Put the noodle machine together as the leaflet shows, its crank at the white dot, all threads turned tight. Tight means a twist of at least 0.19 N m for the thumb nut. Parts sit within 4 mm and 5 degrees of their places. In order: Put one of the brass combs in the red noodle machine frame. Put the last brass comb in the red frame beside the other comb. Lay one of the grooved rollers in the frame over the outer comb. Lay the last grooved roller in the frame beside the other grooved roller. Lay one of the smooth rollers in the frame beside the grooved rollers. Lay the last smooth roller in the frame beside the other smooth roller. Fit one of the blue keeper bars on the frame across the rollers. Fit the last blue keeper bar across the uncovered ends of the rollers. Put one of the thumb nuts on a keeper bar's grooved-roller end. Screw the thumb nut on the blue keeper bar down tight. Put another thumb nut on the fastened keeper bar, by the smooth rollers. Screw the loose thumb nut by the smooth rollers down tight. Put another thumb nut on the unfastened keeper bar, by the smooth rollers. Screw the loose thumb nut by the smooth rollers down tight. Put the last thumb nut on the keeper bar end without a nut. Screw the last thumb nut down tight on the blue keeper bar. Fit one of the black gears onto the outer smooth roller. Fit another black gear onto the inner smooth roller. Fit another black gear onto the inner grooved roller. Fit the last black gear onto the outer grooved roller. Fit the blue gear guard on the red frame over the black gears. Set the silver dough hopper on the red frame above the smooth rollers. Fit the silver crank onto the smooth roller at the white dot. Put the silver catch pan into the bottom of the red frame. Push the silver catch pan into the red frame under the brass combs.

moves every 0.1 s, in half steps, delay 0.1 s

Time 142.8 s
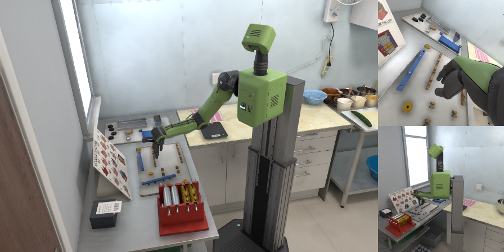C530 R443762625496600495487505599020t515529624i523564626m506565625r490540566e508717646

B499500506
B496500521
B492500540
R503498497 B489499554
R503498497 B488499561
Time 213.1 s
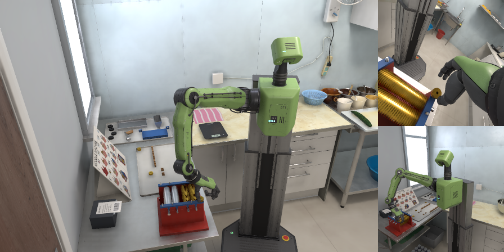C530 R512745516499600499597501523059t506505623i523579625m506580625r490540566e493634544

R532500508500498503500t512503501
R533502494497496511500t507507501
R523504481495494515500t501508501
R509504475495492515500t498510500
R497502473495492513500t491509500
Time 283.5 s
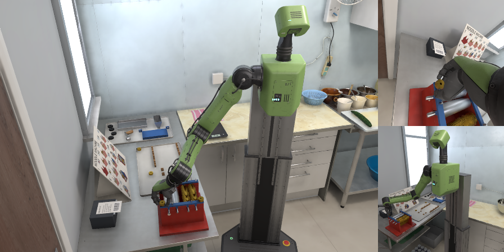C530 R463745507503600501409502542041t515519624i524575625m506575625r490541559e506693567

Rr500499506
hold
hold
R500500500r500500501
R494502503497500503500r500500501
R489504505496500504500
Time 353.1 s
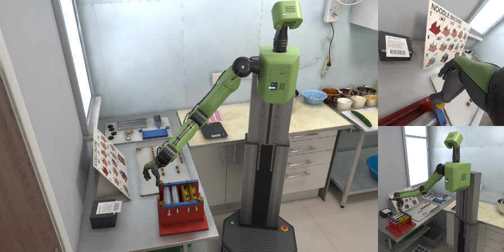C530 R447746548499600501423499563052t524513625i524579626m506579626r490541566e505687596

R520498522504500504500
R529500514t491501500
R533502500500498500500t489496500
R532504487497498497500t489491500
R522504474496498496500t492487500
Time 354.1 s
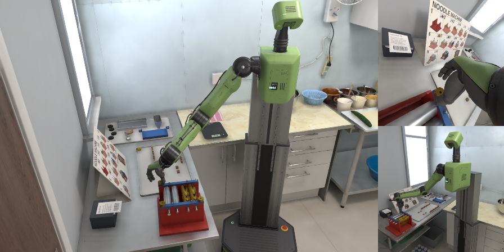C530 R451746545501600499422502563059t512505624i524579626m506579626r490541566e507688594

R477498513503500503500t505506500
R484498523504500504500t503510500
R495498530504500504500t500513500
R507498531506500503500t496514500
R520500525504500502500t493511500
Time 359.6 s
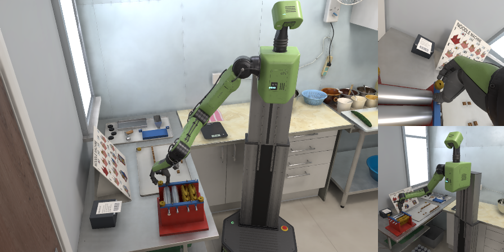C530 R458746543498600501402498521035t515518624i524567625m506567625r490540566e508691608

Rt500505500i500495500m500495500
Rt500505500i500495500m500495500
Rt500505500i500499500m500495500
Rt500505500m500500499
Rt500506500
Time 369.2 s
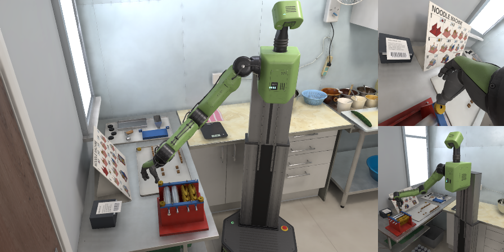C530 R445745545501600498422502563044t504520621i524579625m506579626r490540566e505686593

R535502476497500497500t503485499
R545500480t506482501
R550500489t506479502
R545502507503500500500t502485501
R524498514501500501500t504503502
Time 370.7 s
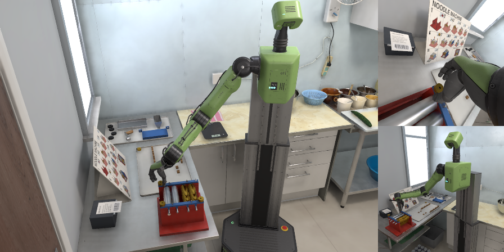C530 R456746544501600498422502563050t515514625i524579625m506579626r490540566e508689596

hold
R503500500500486500500t500502500i500497500m500497500
R506500497501470501500t500505500i500495500m500494500
R509498497503456503500i500495500
R511498495503448503500t500505500i500495500m500494500
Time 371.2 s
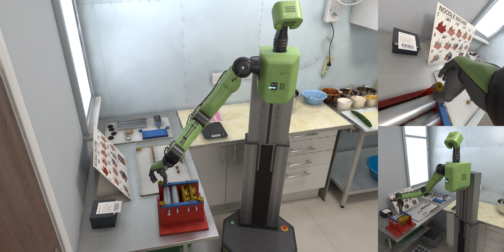C530 R457746544501600499411501546041t515518625i524575626m506574626r490540566e508691601

R510500493503454503500t500505500i500495500
R509500495501466504500t500504499i500498499m500498499
R504500496500480503500t501514497i499493499m500493498r500500498
Rt500505500i500495500m500495500r500500501
Ri500497501r500500501
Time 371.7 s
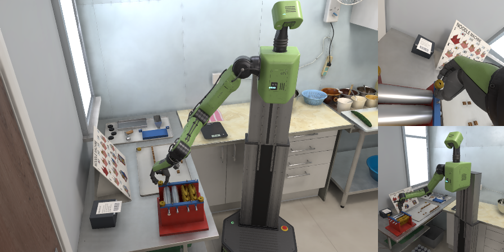C530 R458746543498600501402498521022t516529623i523567625m506566624r490540565e508692608

Rt499500501i501497501m500497501r500500501
Rt500503500i500495500m500495500
Rt500504500i500494500m500495500
Rt500504500i500498499m500500499
Rt500507498i499495498m500496498
Rt502519494i498489497m500490496r500500497
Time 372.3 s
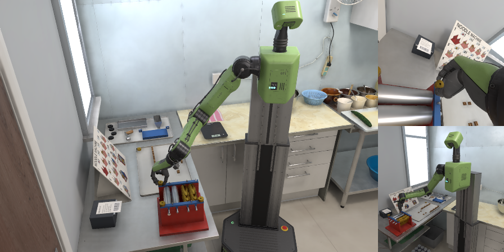C530 R458746543498600500402498521018t515531624i524564625m506564625r490540566e508692608

Rt503529488i497483494m499484493
Rt503530487i497482494m499484493r500500497
Rt503530487i497482493m499484493r500500497
Rr500500497
Rr500500497
Rr500501497
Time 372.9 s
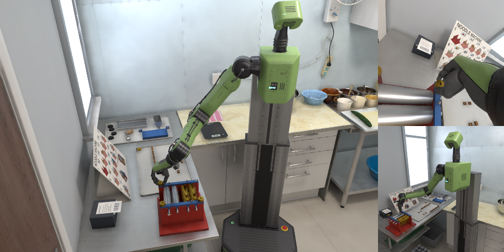C530 R458746543498600500402498521015t515532624i523563625m505562625r490540560e508692608

hold
R501500501501502499500
R501500501500508497500m501485493r500501498
R501500501499516499500
R501500501497526497500
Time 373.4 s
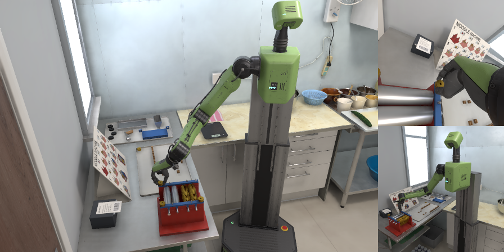C530 R458746543499600500404499527016t515532624i523563625m506562625r490542557e508691607

R500500500497532497500r500501499
R500500500499534496500
R500500500499536496500
R500500500497536497500
R501500501499536499500
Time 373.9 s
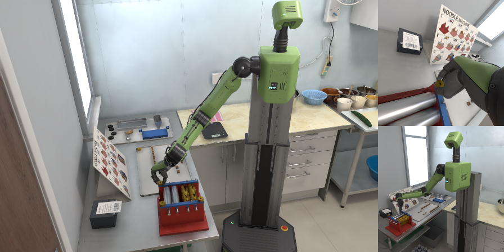C530 R458746543502600498417503556016t515531624i523562625m506562625r490543556e509691598

R501500501499536499500
R501500499499538499500
R501500499500538497500
R501500499501536499500
R501500499500534500500
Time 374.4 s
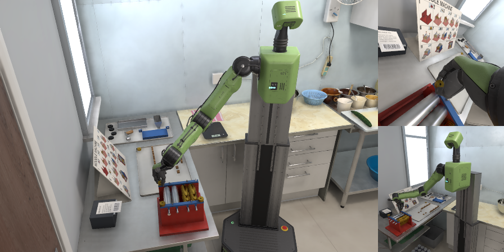C530 R458746543502600496441504581016t515531624i523562625m506562625r490543556e509687588

R501500499500532500500
R500500500500526500500t504531486i498484494
R500500500500520500500
hold
R500500500500504500500
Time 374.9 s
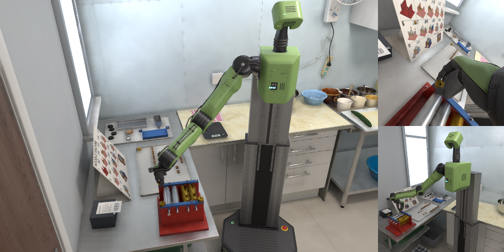C530 R458746543501600497459504591016t514531624i524562625m507562625r490543556e509684581

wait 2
Rt502517495i499492498m499492497
Rt501500500i500499500m500499500
Rt500499500i500502500m500501500
Rt500498500i499503500m500503500
Rt500498500i500504500m500504500
Rt500494500i500507500m500508500r500499502
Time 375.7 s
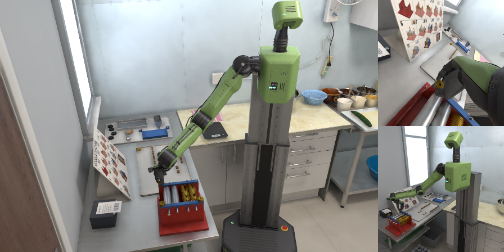C530 R458746543501600497460504592021t514528624i524564625m506564625r490543556e509684581

Rt501494500m500506500r500499505
Rt501496500r500497506
Rt501499500i499501500r500498506
Rr500499505
R497500497499484499500t500493500i499508500m500508500
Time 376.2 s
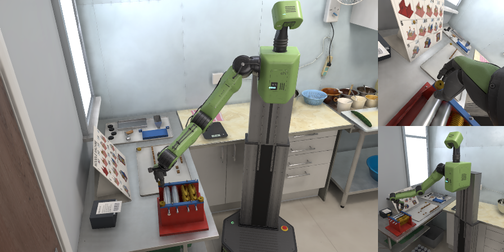C530 R458746543501600497460504592033t515523624i524570625m506570625r490540563e509684581

R488502492496458498500t500492500i500509500m500509500
R482502492497440500500r500500501
R485500492499438501500
R487500498500454503500
R484500507503478503500
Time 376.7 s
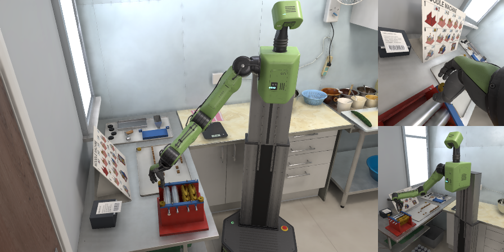C530 R454746541503600496426505567049t515515624i524579625m506579625r490540566e508688592

R481500515503494503500
R481498518503500503500
R480498519503502503500
R478498520503502503500
R484498523504500504500
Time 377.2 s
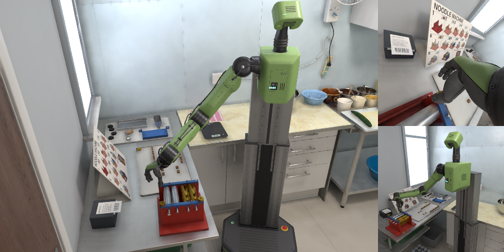C530 R449746545501600499422501563055t517510625i524579625m506579625r490540566e506687594

R492500529506500503500t497506499
R503500530506500503500t495505499
R515500530506500503500t492506499
R526500525t489508500
R533500518503500500500t487507500
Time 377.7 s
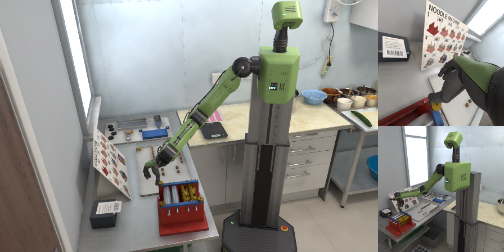C530 R448745550497600501423497564053t529512624i524579625m506579625r490540566e505688599

R535502508t482506500
R534504498499498496500t478502500
R529504490499496496500t474498500
R520504484499496493500t472493501
R516502485t470487501
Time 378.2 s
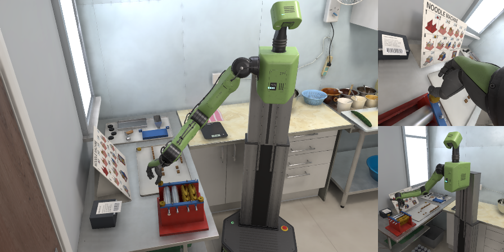C530 R452745548498600499424499565037t531528622i524579625m506579625r490540566e507689597

R519502494500496497500t470483500
R520502501t469479499
Rt469476498
Rt468473497
Rt467470496
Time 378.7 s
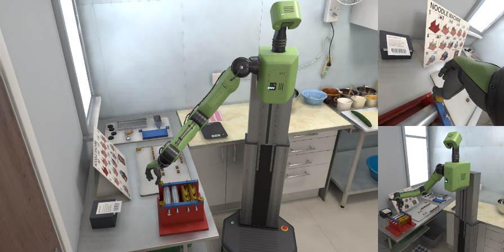C530 R451745545500600498424501565035t522530622i524579625m506579625r490540566e506688596

R523502504t467468495
R515504502503496497500t469475493
R490496495497496500500t501501500
R472500499500498500500t519513505
R465504503t521516505
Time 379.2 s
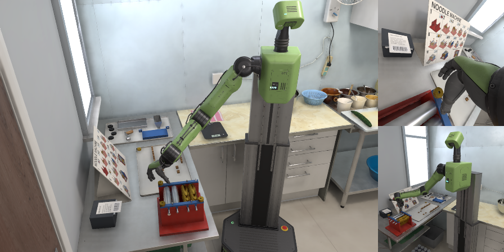C530 R452745545501600498422502563065t494500620i524579625m506579625r490540566e506687594

R470502503t515513503
R477500508t513519502
R492500500497500500500t508519500
R506500489496500498500
R520500484t501500500
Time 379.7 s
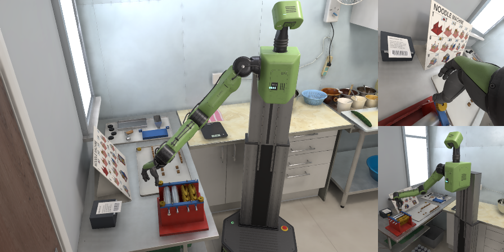C530 R446746545501600498422502563046t517518624i524579625m506579625r490540566e505686592

R529500484499500499500t497496500
R531500493t497495500
R530500502t498497500
R527500511501500501500
R521500513
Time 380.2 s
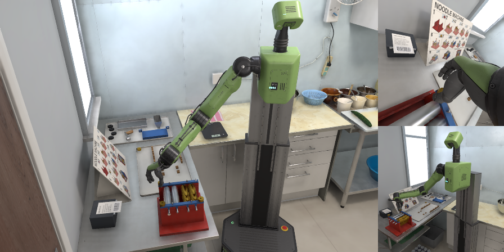C530 R454746543502600497422503563050t516515624i524579625m506579625r490540566e508689595

R511500506
R504500499501500499500
hold
R500500500
hold
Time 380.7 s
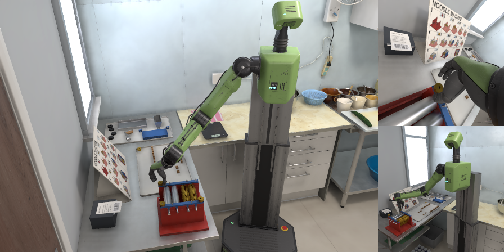C530 R456746544502600498422502563050t515515624i524579625m506579625r490540566e508689596

hold
R497500500
hold
hold
hold
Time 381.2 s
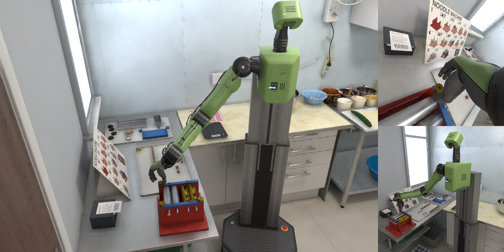C530 R455746544502600498422502563050t515515624i524579625m506579625r490540566e508689595

R504498499500486500500t500503500i500498500m500498500
R506498497501470501500t500505500i500495500m500495500
R509498497501456504500
R511500495501448504500t500504500i500495500m500495500
R511500495503454503500t500504500i500495500m500495500
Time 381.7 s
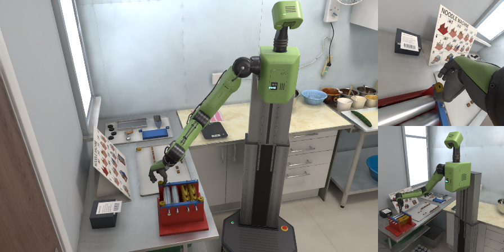C530 R457746544500600499409500542041t515519624i524575625m506575625r490540566e508691604

R509500495503466503500i500495500m500495500
R504500496501480501500t499503500i500495500m500495500
Rt499503500i500495500m500495500
Rt500504500i500495500m500495500
Rt500504500i500495500m500495500
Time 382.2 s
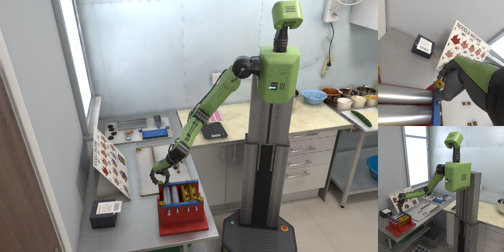C530 R458746543498600501402498521029t515523624i524567625m506567625r490540566e507691608

Rt500504500i500495500m500495500
Rt500504500i500495500m500495500
Rt500504500i500501500m500498500
R501500499t500504500i500501500m500501500
Rt500506499i499495499m500496499
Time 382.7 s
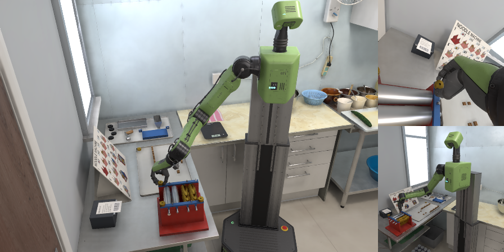C530 R458746543498600501402498521020t515528625i524564626m506562626r490540566e507691608

Rt502516495i498488497m499490496r500501498
Rt502521492i498485495m499486494r500500497
Rt503524491i498484495m499486494
Rt504525490i498484494r500500497
Rt504526490r500500497
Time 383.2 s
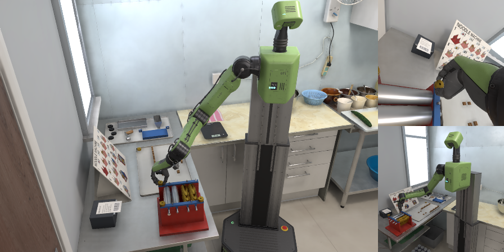C530 R458746543498600501402498521016t514530624i524562626m505560625r490540563e508691608

Rt504529488i496483493m500487493
Rr500500497
R501500499500502500500
R501500499499508499500i497482493m500487494r500501497
R501500499499516499500
